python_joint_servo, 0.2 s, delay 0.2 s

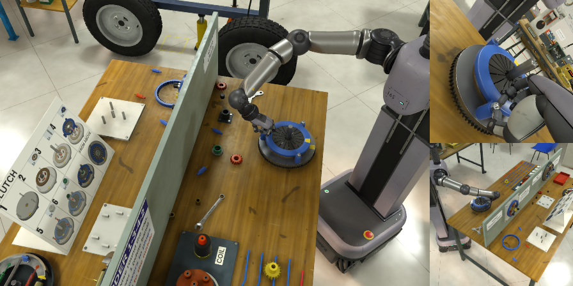R joints 92 44 58 60 140 89 50, 475 -246 76, -4 3 -100, -69 72 5, 3, tips 13 27 90, 16 48 90, 6 37 53, -8 36 48. Torso joints 798. Base. Camera 1164 489 1244, -34 -53 -78, -84 54 0
arm.servo_j([1.609, 0.775, 1.016, 1.046, 2.444, 1.561, 0.869])
arm.gripper.move(0.003)
arm.move_thumb(0.013, 0.027, 0.090)
arm.move_index(0.016, 0.048, 0.090)
arm.move_middle(0.006, 0.037, 0.053)
arm.move_ring(-0.008, 0.036, 0.048)
torso.move(0.798)
base.move(0.000, 0.000, 0.000)

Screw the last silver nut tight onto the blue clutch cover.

arm.servo_j([1.658, 0.990, 1.005, 1.277, 2.527, 1.213, 1.284])
arm.gripper.move(0.000)
arm.move_thumb(0.015, 0.032, 0.089)
arm.move_index(0.016, 0.045, 0.089)
arm.move_middle(0.006, 0.038, 0.054)
arm.move_ring(-0.008, 0.036, 0.047)
